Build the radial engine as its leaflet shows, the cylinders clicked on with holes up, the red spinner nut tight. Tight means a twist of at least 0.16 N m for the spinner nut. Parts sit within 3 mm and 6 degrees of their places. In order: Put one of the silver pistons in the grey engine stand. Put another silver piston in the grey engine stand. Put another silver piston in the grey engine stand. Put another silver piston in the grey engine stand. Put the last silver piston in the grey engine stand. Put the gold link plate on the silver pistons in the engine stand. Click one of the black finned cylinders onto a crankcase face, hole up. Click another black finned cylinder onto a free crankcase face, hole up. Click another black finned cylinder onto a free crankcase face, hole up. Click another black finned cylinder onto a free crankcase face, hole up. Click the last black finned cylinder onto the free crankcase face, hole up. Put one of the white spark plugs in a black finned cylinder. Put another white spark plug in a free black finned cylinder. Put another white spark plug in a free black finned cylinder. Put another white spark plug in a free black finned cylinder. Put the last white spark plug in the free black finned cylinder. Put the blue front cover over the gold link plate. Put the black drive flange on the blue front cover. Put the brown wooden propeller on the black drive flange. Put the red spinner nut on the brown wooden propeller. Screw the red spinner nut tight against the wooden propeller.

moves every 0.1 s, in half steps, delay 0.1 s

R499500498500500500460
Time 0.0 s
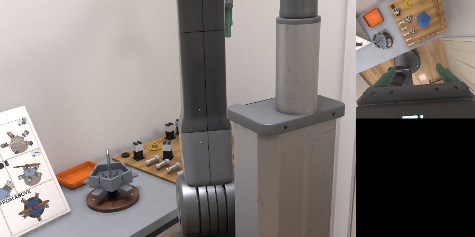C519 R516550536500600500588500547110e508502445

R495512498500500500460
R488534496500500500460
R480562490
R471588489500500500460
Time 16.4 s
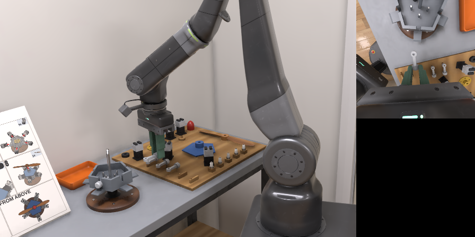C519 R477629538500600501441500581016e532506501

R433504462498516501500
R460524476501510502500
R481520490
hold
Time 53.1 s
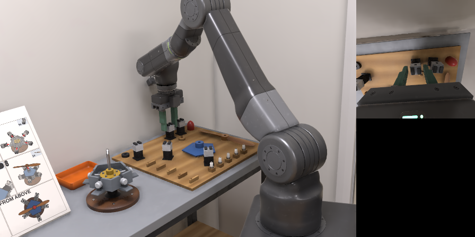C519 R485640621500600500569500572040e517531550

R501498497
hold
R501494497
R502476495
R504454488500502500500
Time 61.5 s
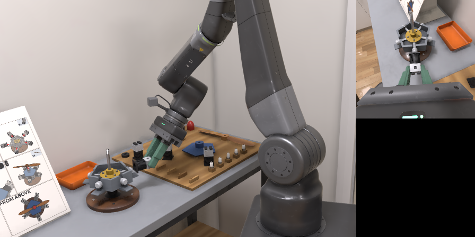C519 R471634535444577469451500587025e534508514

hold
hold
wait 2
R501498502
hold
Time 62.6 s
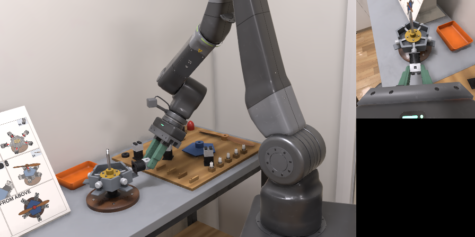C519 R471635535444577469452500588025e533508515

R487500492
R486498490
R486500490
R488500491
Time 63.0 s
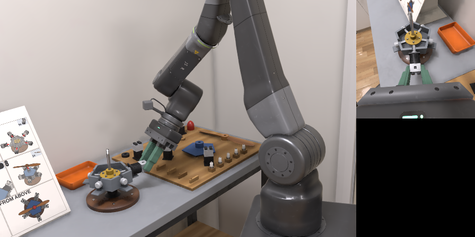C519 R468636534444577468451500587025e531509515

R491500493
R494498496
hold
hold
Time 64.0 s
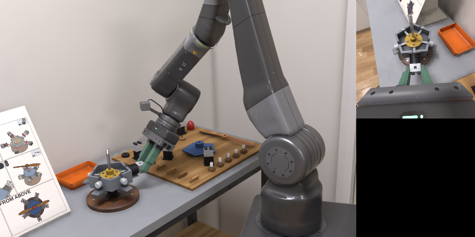C519 R467636533444577469451500587025e530509515

hold
hold
R508488504
R521470511
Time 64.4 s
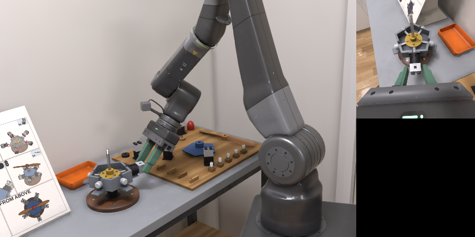C519 R467636533444576469451500587037e530509515

R544462527499486503503
R566470546496464506500
R581482566491446510500
R591492575485434512500
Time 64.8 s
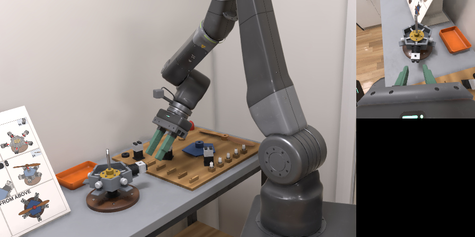C519 R478629541448574458437500578037e536508516

R596498578483428511500
R599500581482426509500
R601502578481426507500
R599506575481428505500
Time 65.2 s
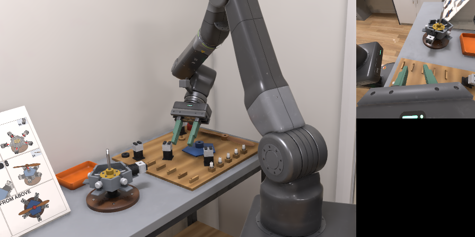C519 R498628558472564428407501536040e532518539

R584510561484438502500
R560516538487454500500
R538514516492472501500
hold
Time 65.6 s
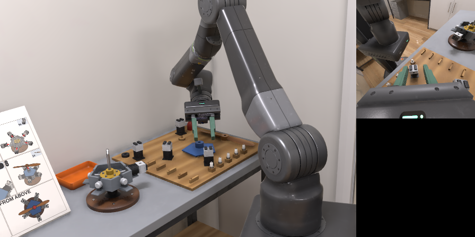C519 R514631569502555416400501498040e528530555

hold
hold
hold
R501520491
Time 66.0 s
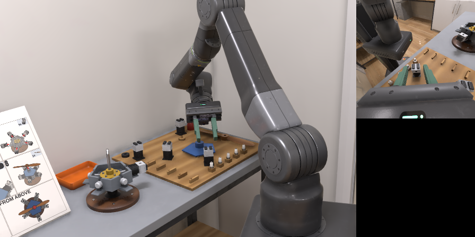C519 R515631569504554416400501495040e527531556

R502540482
R503540473
R504528469502502499460
R503514478
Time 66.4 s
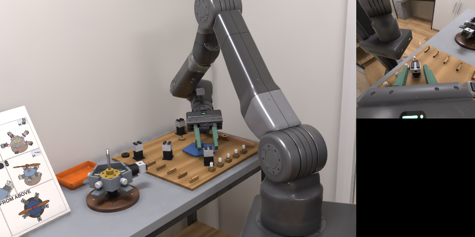C519 R515638566504554416400501495040e525533558

R501504491
hold
hold
hold
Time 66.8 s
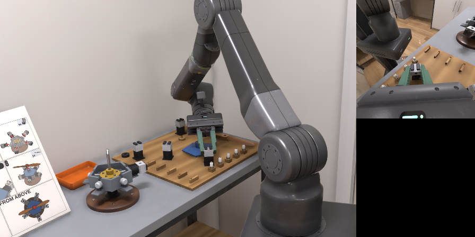C519 R515640564504555416400501496026e525533558

R499496496500498500500
R497482491504496501500
R491468480513494502500
R477466459529486502500
R461474440544478505500
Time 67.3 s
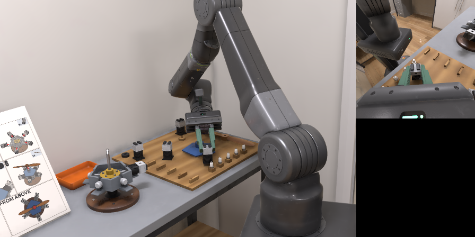C519 R514637563505557418400501494025e525529553

R449484425555472510500
R443492419560470514500
R437498414564468519500
R434500411566468523500
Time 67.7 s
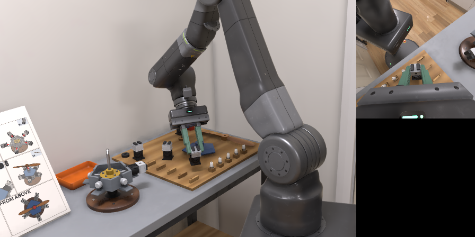C519 R504633548515584448403501475025e526513525

R433498414563468528500
R433498416558468532500
R433496420555470533500
R434496424550472533500
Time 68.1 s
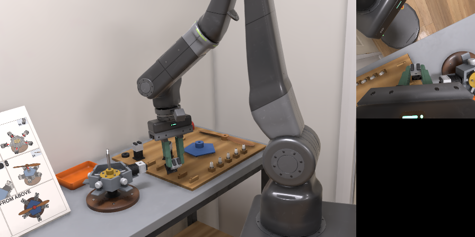C519 R489633529504600495412501452025e537505498

R438496429544474533500
R449498442532478529500
R460500455523482523500
R466502464520486520500
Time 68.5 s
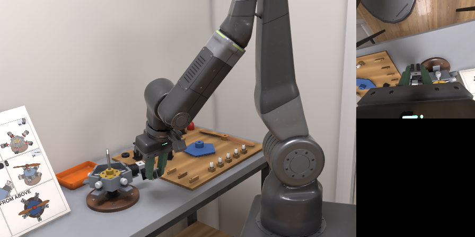C519 R476632514480594526423501436025e542504489

R467504463520486520500
R468510465518488519500
R475514471514490516500
R486510486
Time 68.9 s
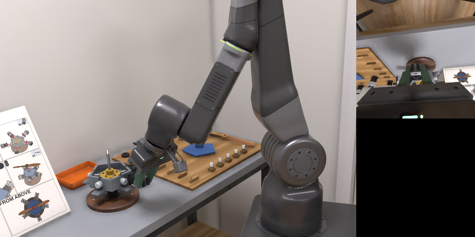C519 R470633507465587536429501429025e537505487

R496502499501498504500
hold
R499500504
hold
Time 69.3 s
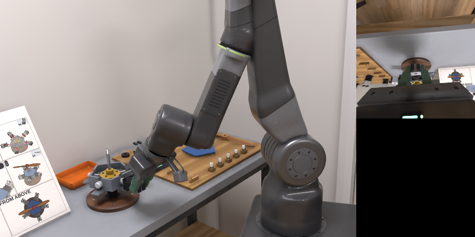C519 R468634504459583538432500427025e533506486

R499502503
R496504506503502501500
R493506509
R490504512501500502500
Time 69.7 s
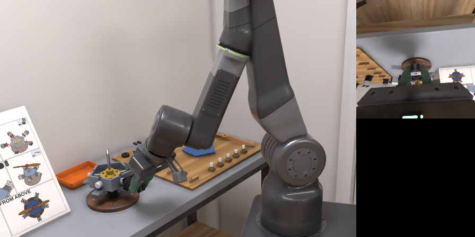C519 R467635504459583539432500427025e532506486

R488502513
R488500513
R489498510
R491498510
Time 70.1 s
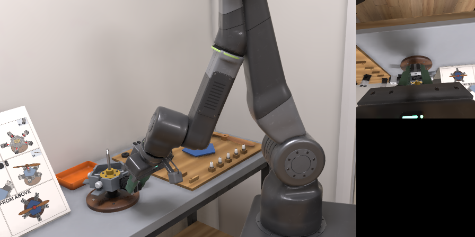C519 R465635507458582539432500427025e529507488

R493500509
R494500506
hold
hold
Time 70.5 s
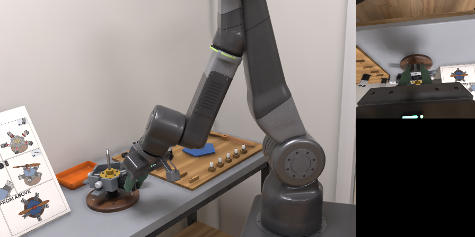C519 R464635508459583538432500427025e529507488

R497500503
R500500500
hold
hold
R501500502503500501514
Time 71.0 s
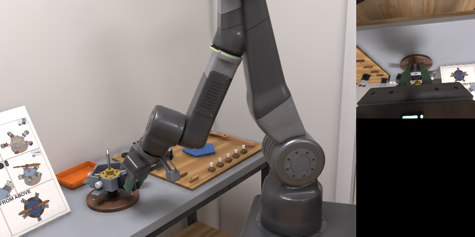C519 R464635508459583538432500427025e529507488

R501500502503500501512
hold
hold
R502496499
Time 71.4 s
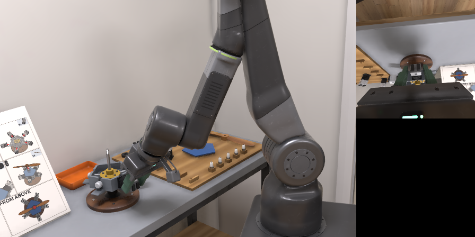C519 R464635508458582539432500427039e529507488

R511478490
R520458484500502500503
R528454494494506496500
R531460510490510489500
